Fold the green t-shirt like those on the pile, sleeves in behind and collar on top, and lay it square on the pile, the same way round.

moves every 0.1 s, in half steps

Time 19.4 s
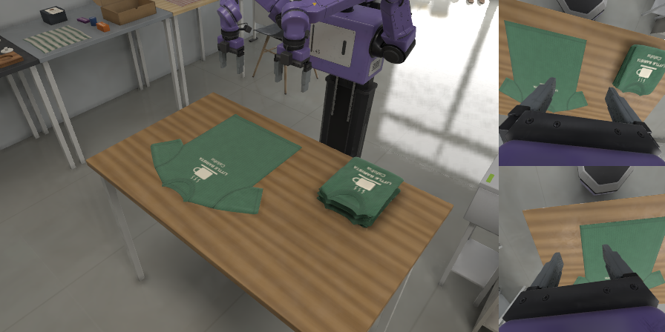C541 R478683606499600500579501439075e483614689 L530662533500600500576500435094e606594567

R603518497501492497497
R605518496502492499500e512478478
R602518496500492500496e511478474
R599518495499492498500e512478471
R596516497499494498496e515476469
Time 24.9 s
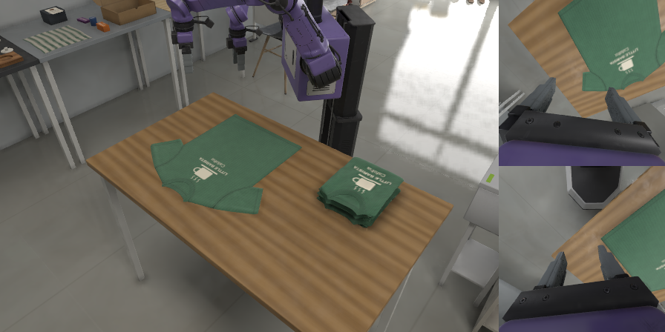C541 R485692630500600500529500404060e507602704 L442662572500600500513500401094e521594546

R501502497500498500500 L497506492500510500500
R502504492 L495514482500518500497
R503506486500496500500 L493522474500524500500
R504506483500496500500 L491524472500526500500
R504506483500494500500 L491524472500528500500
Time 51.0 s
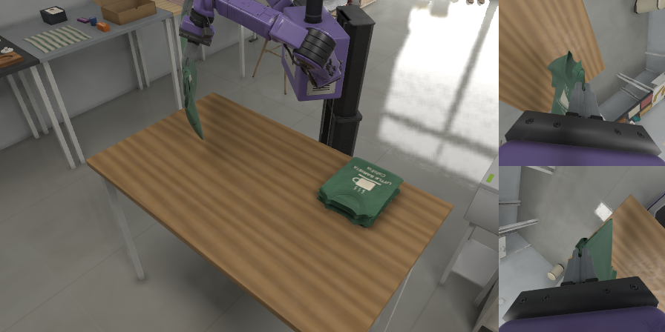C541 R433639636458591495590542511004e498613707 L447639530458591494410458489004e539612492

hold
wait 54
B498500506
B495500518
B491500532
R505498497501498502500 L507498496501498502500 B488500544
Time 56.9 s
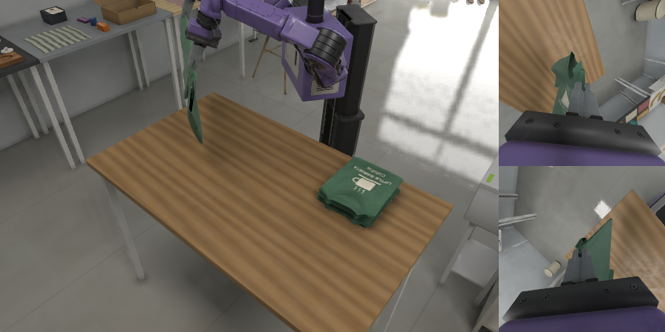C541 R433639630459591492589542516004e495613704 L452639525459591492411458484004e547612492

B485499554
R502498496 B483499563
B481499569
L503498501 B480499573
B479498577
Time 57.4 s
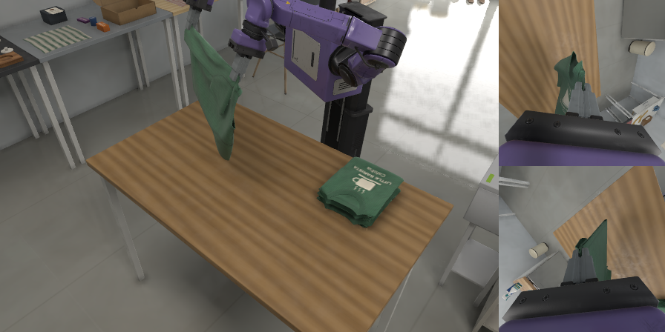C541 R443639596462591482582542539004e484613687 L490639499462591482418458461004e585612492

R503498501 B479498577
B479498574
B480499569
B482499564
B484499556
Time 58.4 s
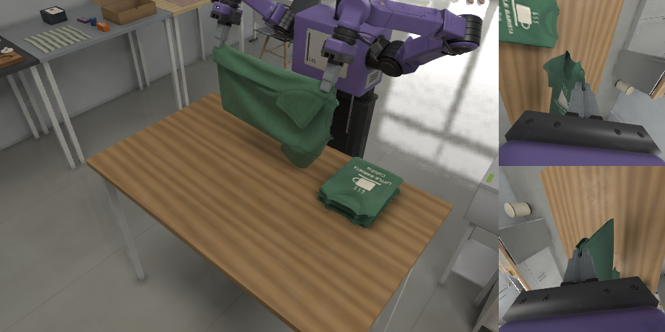C541 R471639557470590469562543566004e477613654 L548639484471591469438458434004e644612513

hold
hold
hold
hold
hold
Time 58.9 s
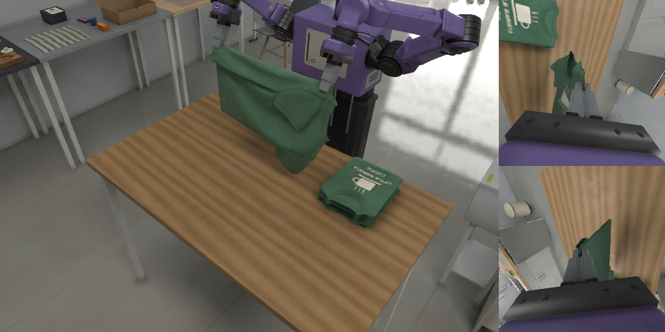C541 R470639558471591469563543565004e476613655 L548639484471591469438458434004e643612512

hold
hold
hold
hold
hold
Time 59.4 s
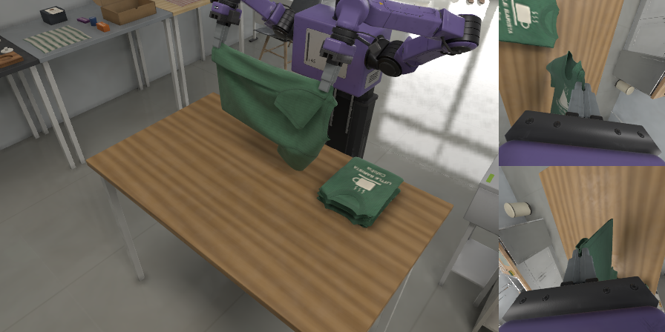C541 R470639558471591469563542565004e476613655 L548639484471591469438458434004e643612512

hold
hold
hold
hold
hold
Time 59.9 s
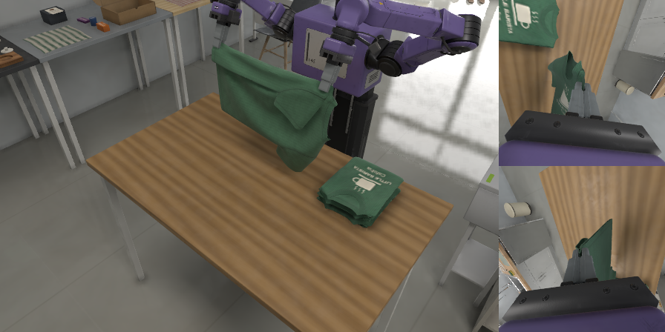C541 R470639558471591469563542565004e476613655 L548639484471591469438458434004e643612512

hold
hold
hold
hold
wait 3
R497500499 L496500498
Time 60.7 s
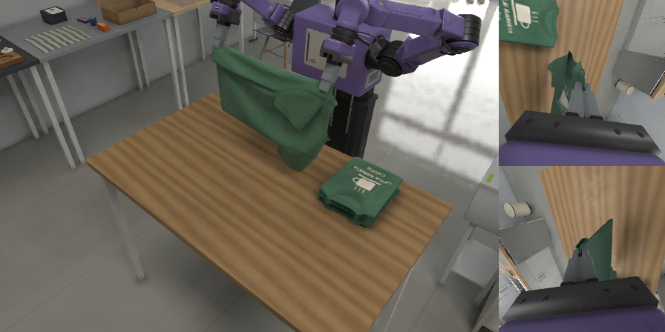C541 R470639558471591469563543565004e476613655 L547639484471591469438458434004e643612512

R492500495498500501500 L491498497498500501500
R484500494 L485498495497500502500
R478500493497500502500 L481500493495500503500
R472500490494500506500 L472500490494500506500
R462500486493500507500 L462500486493500507500
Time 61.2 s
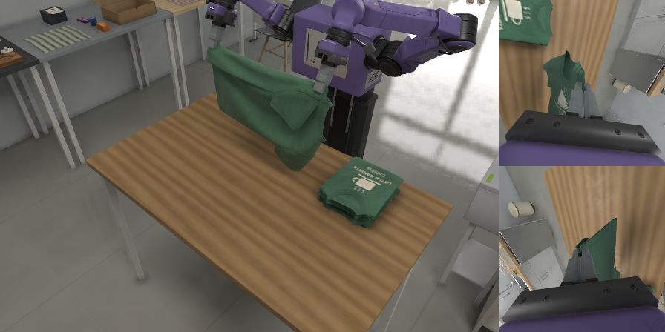C541 R466639556469589467562545564004e476614654 L544639482469589467438455436004e641611512

R446500480492498510500 L450500482491500508500
R433500474488498510500 L438500478489498512500
R421500470485498514500e481528493 L426500474487498513500
R413500468484498515500e480530491 L418500472485498514500
R406500466484498515500e482530488 L412500471484498515500
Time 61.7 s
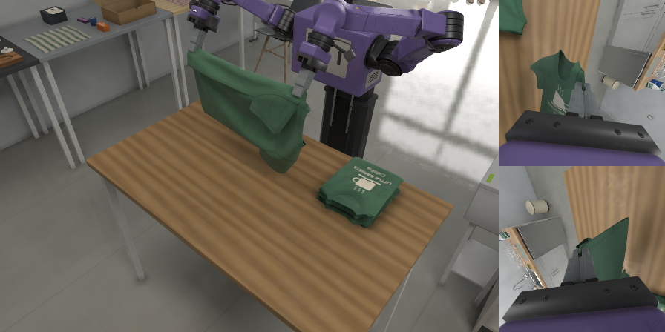C541 R448639549461582458556557560004e472619653 L526639476461582458444443440004e631609511

R402500463482498516500e485528488 L411500469482498516500
R404500462482498516500e486528485 L410498468480498517500
R407498463482498516500e487528484 L413498468482498516500
R413498466482498516500 L418500470483498518500
R419498467484498515500 L424500471485498517500
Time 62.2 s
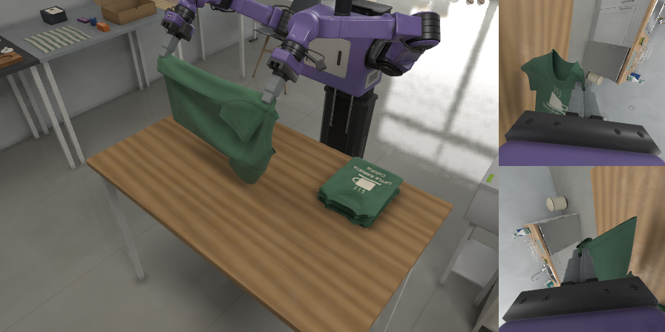C541 R428639541454572448548570553004e469625648 L508639469453572448452430447004e616610512

R424500468484498515500 L429500472485498514500e445512500
R429500467485498514500 L432498472484498513500e446514502
R430500469485498514500 L434500471484498513500e446516504
R430500469484498513500 L434500471485498514500e445516507
R432500468484500513500 L435500473485498514500e446518509
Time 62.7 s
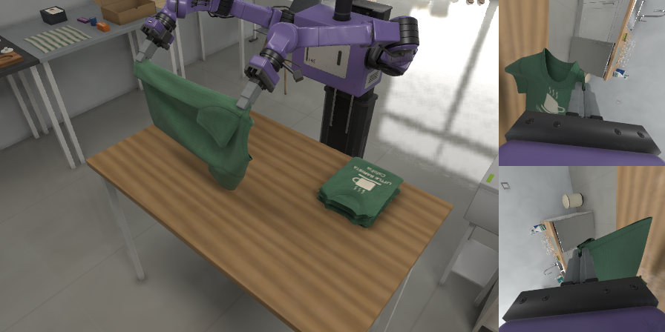C541 R410640534447560440539580545004e468630642 L491639463447560440460420455004e602613512

R435498470484500513500 L438500474485498514500
R443498470487500513500 L444500477486500511500
R448498474488498510500 L451500477488500510500
R458500479491498508500 L460500483491500508500
R469500485493500507500 L469500485493498507500
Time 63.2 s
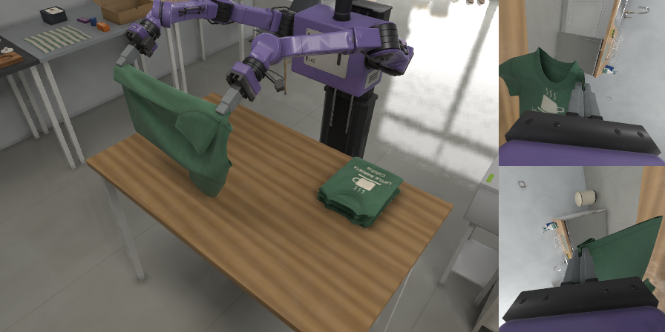C541 R396640527443549434532587537004e468633634 L477640457443549434468413463004e590618515

R477502491494500506500 L477500491
R486502493 L486502493495500503500
R488504496497500502500 L490504495
R491506497 L492506495
R493508497 L493508497
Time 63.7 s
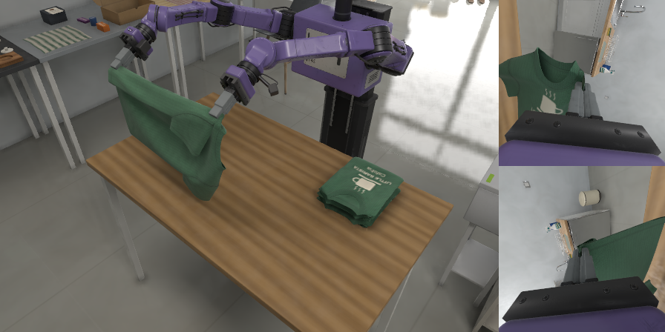C541 R392641525442546433530589535004e469635631 L473641455442546433470411465004e586620516

R496510498 L496510498
R502512503 L502514503
R509514511 L509516511502500499500
R516516518503500498500e490508533 L516518518503500498500
R521520525504500495500 L521518525505500497500e524492489
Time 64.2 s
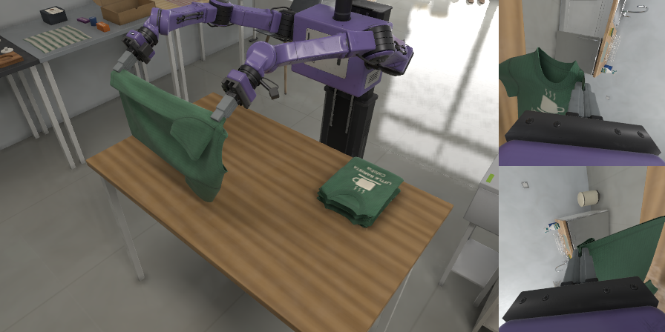C541 R393644527442547433530588535004e468636634 L474645457442547433469412465004e587619516

R524522530506500494500 L527520530505500497500
R529520534506500494500 L529522534506500494500
R535520539508500495500 L535520539507500493500
R538522544507500493500 L540520543509500492500
R540522548509500492500 L540522548509500492500
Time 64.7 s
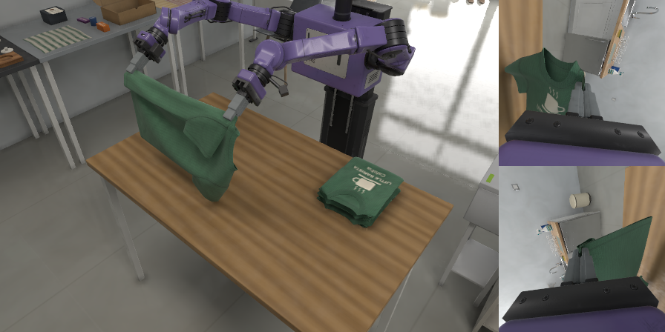C541 R401650536445553436535585540004e466636646 L483650466445554436465416460004e595615514

R540526548509500492500 L541528545509498492500
R542532547509500492500 L539534546509498492500e533488495
R540542548509500492500 L541540545509500492500
R540548548509500492500e498518552 L540548548509500492500
R540554548510500493500 L540552548510500493500
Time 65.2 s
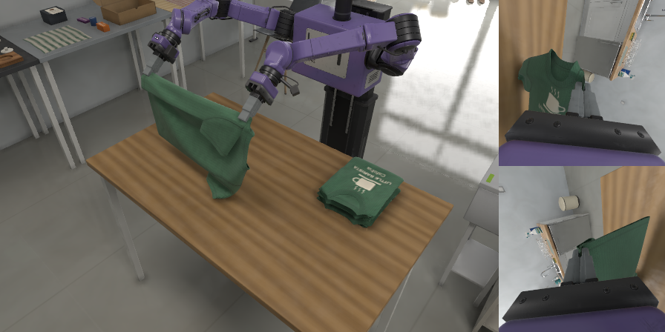C541 R411659548448561440540579546004e465637659 L492659478448561440460421454004e603612513

R539556546509500492500 L540556548507500493500
R538554544507500493500 L538554544507500493500
R536552541507500493500 L536552541507500493500e517500496
R534550538508498495500 L534548538508500495500e515504493
R532546534508498495500 L532546534507500496500
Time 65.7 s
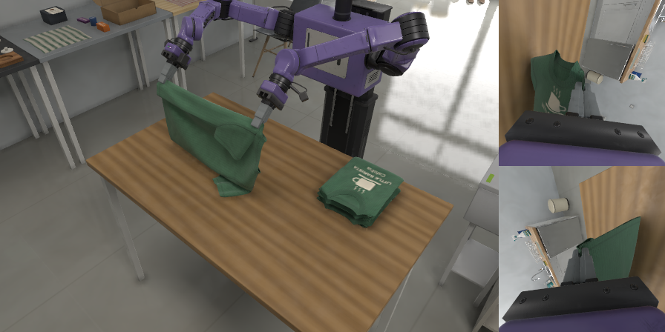C541 R420672558452567444544574551004e466642669 L501672488451567444456426449004e608610513

R529544534506500494500 L529544534506500494500
R528542532506500494500 L528542532506500494500
R524538530 L524538530
R516526518503500498500 L516526518503500498500
hold
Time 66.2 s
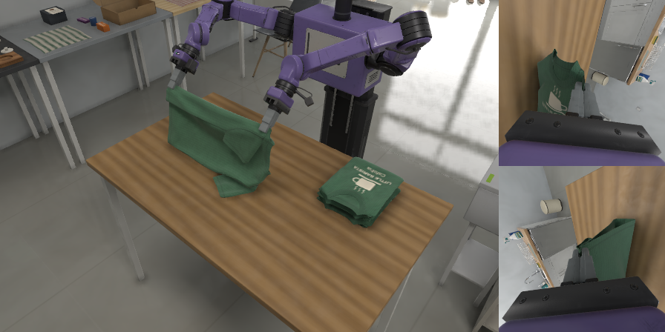C541 R425680564454570446546571553004e467645676 L506680494453570446454429447004e609610513

hold
hold
hold
hold
R501498502502500499500
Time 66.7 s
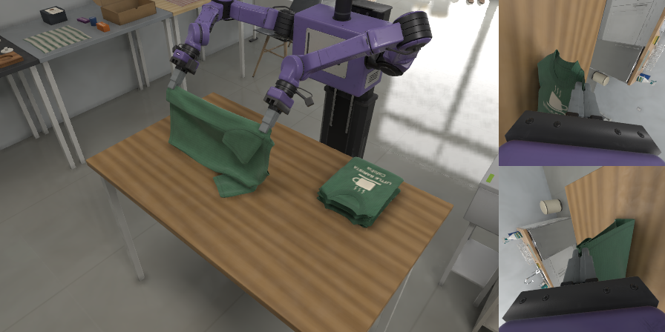C541 R425681564454570446546571553004e467645676 L506680494454570446454429447004e609610512

hold
R500498500
hold
hold
hold
hold
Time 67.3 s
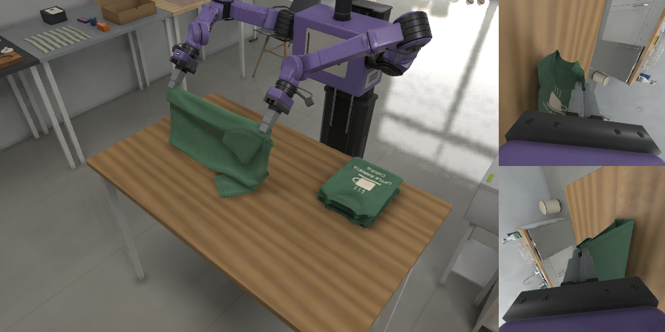C541 R425680564454571447547570554004e467644676 L506680494453570446454429447004e609610512

hold
hold
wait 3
R508506509502500499500 L508506509502500499500
R515514519 L516514518503500498500
R521520525503500498500 L521520525504498495500e506502498
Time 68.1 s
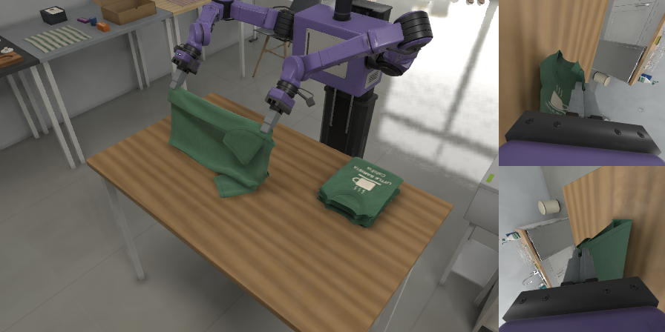C541 R427682566454571447547570554004e467645677 L508682496454571447453430446004e610610513

R523524528504500495500 L523524528504498495500e505502497
R526528529506500494500 L526528529506500494500
R528530532506500494500 L527530530507500496500
R530534535507500496500 L532532534507500496500
R532534539507500496500 L534536538506500494500
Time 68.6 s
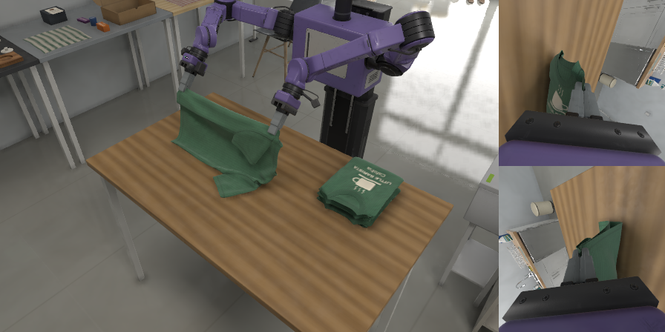C541 R433689573457575450549566557004e470648683 L515689503457575450451434443004e611610512

R533538540508500495500 L535538539506500494500
R536542541507500493500 L534540542507500493500
R536544541507500493500 L535542544507500493500e499504498
R537544543507500493500 L537544543507500493500e497506495
R537544543507500493500 L537544543507500493500e495506496
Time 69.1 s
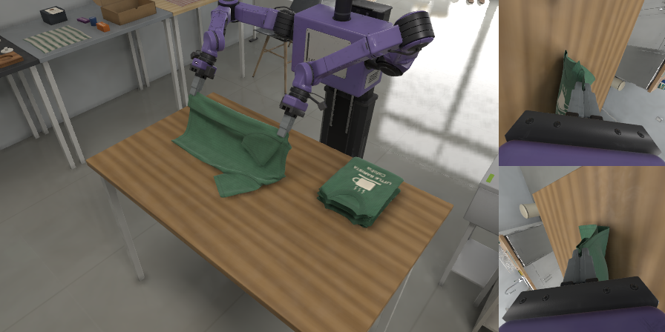C541 R442699583461580454553560560004e473652691 L523699513461580454448440440004e610610512

R537544543508500495500 L536544541508500495500
R534544542508500495500 L536544541508500495500
R532544539509500492500 L535544539507500493500
R533544536509500492500 L534544538507500493500
R533544536509500492500 L531544537507500493500
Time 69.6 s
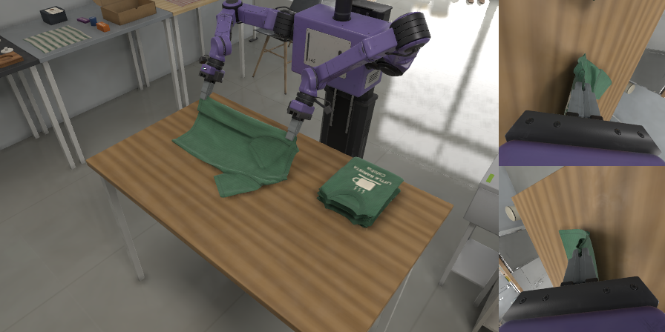C541 R450710593465585460556553564004e478657698 L531710523465584459445446436004e608611512

R531546537507500493500 L531546537509500492500e483516492
R531546537507500493500 L530548535509500492500
R530548535510500493500 L532548534509500492500
R529548534510500493500 L531546533509500492500
R528546532509500492500 L529546534508500495500
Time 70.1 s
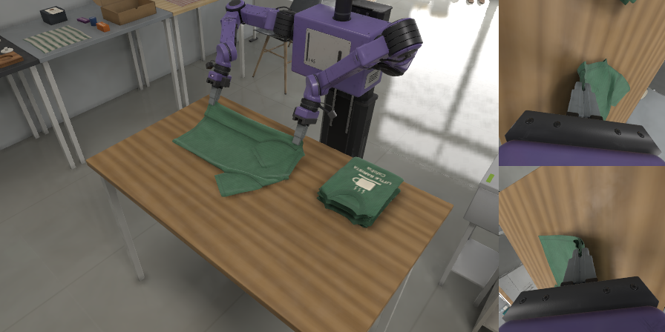C541 R457721601470589466558546567004e482660703 L539721531471589465442455433004e603614511

R528542532507500493500 L528544532508500495500
R524538530506500494500 L526538529507500496500
R523536528507500496500 L525534527506500494500e480520494
R521530525505500497500 L521530525504500495500
R520526523505500497500 L520528523
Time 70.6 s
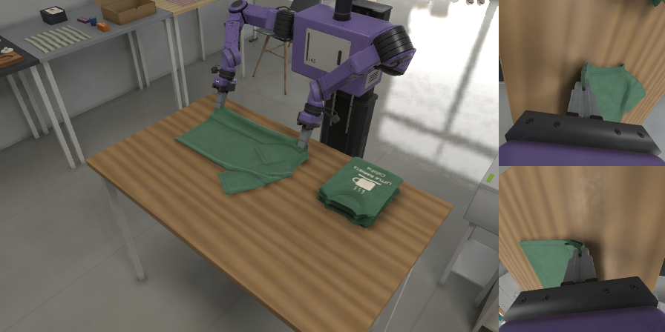C541 R463730608474592470560540569004e486661706 L544730538474592469440460431004e597619510

R519524521 L517524520503500498500
R517522520503500498500 L517522520503500498500
R516520518 L516520518503500498500
R515518516503500498500 L515518516
R513516516e509496511 L514516515502500499500
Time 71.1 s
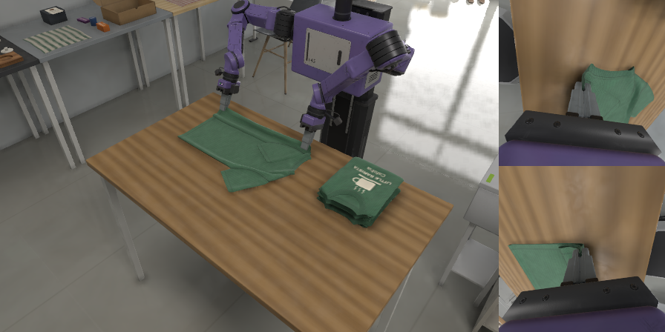C541 R467735612475593472561538570004e489662709 L548735542475592471440462430004e593622510

R510514512 L513514513
R505508508 L508508509502500499500
R502502503
L500500500
hold
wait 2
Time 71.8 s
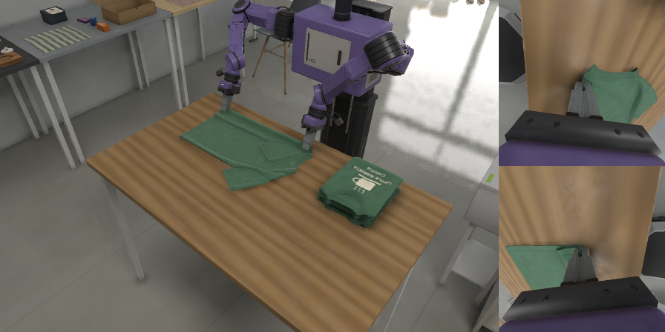C541 R468736614475593472561537570004e490662710 L549736543476593472439463430004e592623510

R500500500500500500510 L500500500500500500510
R500500500500500500509 L500500500500500500509
hold
R501500502500500500497
R501498502500500500493
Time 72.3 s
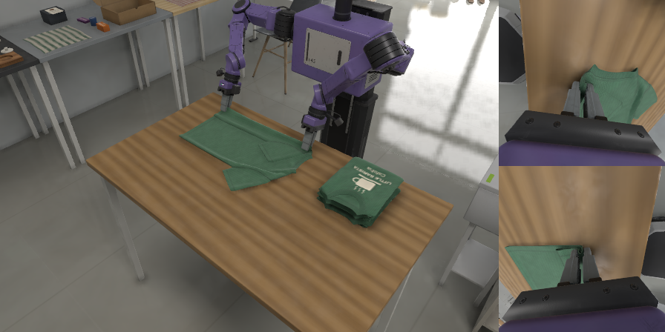C541 R468736614475593472561537570005e490662710 L549736543476593472439463430013e592623510

hold
R502500499500500500508
hold
hold
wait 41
R500498500500500500510 L503498501500500500511
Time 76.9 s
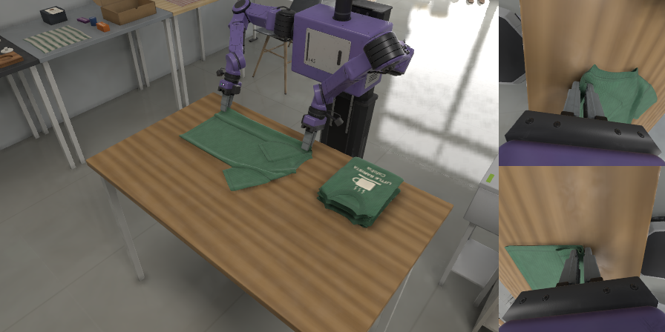C541 R468736614475593472561537570013e490662710 L549736543476593472439463430013e592623510

hold
R501496502500500500516 L501496502500500500514
R502496503 L501496502
R502494503500500500505 L502494503500500500505
R502492503502500499500 L505492504502500499500
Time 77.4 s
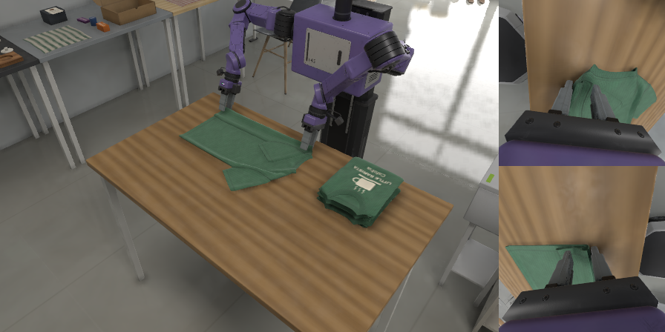C541 R468735614475593472561537570035e491662710 L550735544476593472439463430036e592623511

R503488505502500496504 L506488506503500498504
R505482504506500494500 L506484506504500495500
R505478504506500494503 L503478505506500494503
R502474503508500495500 L501474502507500493500e530484495
R501470502509500492503 L500470500510500493500
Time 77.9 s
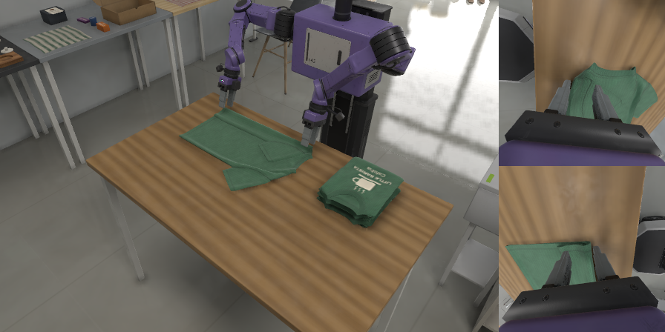C541 R469731615479595476562532571042e491662710 L551731545479595475438468428043e596619511

R499464498509500492500 L499466498509500492500
R498460497509500492500 L499460498509500492504
R499460498510500493500 L497458499509500492500
R499458498509500492500 L497458499511500491500
R497458495509500492500 L498458497509500492500
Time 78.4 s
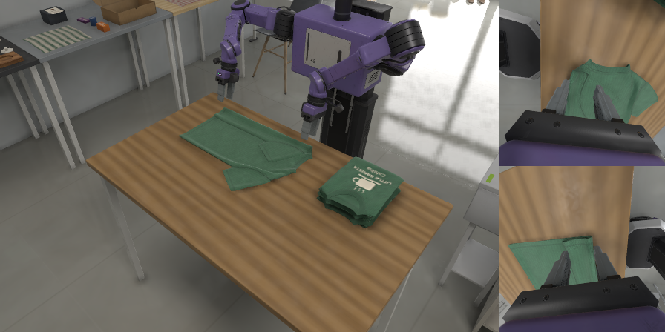C541 R469722615485597483564523574045e488661707 L550722545486597483436478426047e606614510

R495458492509500492503 L496458493509500492500e538498492
R490460488510500493500 L490458488507500493500e534502490
R487458484510500493500 L487460484509500492503e530502490
R483458480507500493500 L484460479507500493500
R481458479507500493500 L481458479507500493500
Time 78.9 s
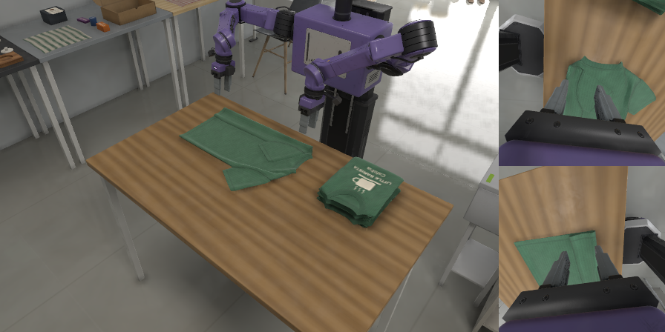C541 R466711612491599490565513575048e481657701 L548712542492599490435487425050e613614509

R478458476507500493500 L479458475508500495500
R479460475508500495500 L479460475508500495500
R486472483505500497500 L485474481
hold
hold
